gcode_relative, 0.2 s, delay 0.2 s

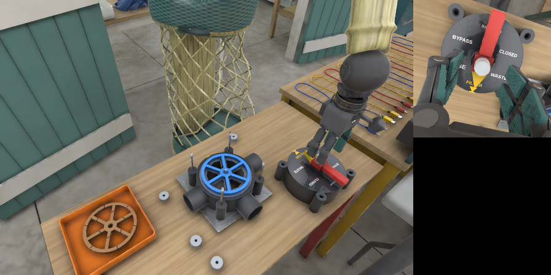R 708 -426 148, 0 -1 -100, -26 -97 0, 62. Camera 749 -975 645, -45 55 -71, 77 63 0

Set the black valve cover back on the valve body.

G91 G1 X0.3 Y-0.9 Z-17.9
